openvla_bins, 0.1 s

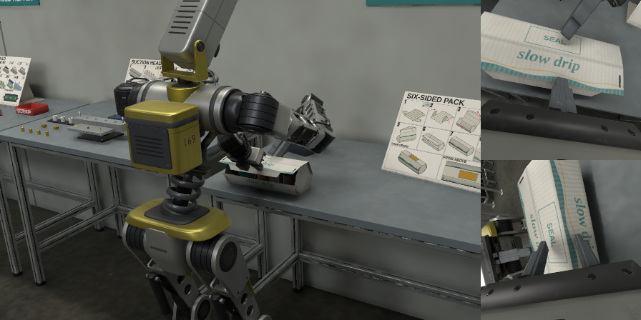R 123 -22 1926, -58 81 9, 49 26 83, 47. L 62 22 1834, 45 39 81, 84 14 -53, 0. Base. Camera 1545, -6 -94 -33

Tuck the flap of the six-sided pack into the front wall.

128 127 127 127 126 128 107 130 132 133 137 131 123 0 128 128 128
